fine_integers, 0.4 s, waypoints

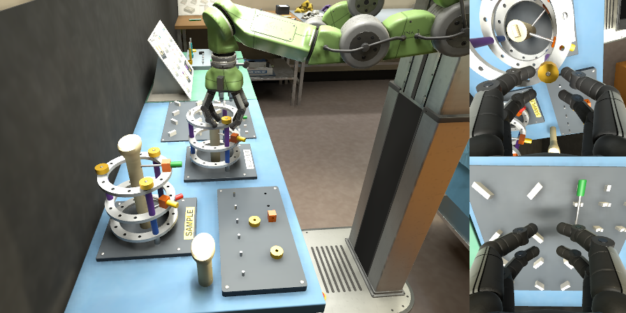R 469 -333 74, 0 0 -100, -3 100 0, 24, tips 18 -20 147, 18 20 147, -18 20 146, -18 -20 146. L 491 74 172, 0 0 -100, -96 26 0, 33, tips 18 25 147, 18 -24 146, -18 -24 147, -18 24 146. Base. Camera 524 857 564, -6 -84 -54, -100 8 0
46912,-33272,7365,522,-31407,40,2431,1833,-2046,14657,1842,1985,14674,-1842,2005,14617,-1842,-2048,14627,49076,7397,17160,19052,-24975,23,3288,1818,2452,14660,1842,-2436,14648,-1842,-2423,14662,-1842,2419,14645,0,0,0

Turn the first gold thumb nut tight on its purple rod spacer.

46914,-33281,7370,522,-31409,39,2449,1833,-2089,14676,1842,2043,14613,-1842,2033,14607,-1842,-2083,14637,47905,7352,17014,25927,-17736,-19,696,1818,1150,14661,1842,-1166,14651,-1842,-1146,14667,-1842,1159,14649,12,1,0
